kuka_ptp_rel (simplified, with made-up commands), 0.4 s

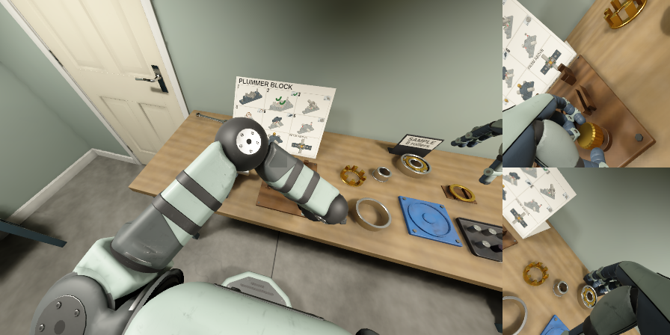R joints 169 58 47 103 80 -19 -52, 448 -357 343, 0 0 -100, 100 0 0, 81, tips 13 -10 103, 18 89 104, 3 90 105, -11 90 102. L joints 113 -20 61 95 69 13 30, 437 -99 32, -1 0 -100, -100 -8 1, 22, tips 13 -15 91, 14 -63 92, 5 -37 63, -8 -34 56. Torso joints 721. Base. Head 14 52. Camera 127 16 597, 60 15 -79, 25 -97 0

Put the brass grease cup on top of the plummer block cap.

L: GRIP(12.8)
L: SET_thumb({thumb_x 0.9, thumb_y -5.7, thumb_z 0.7})
L: SET_index({index_x 1.1, index_y 7.5, index_z -0.3})
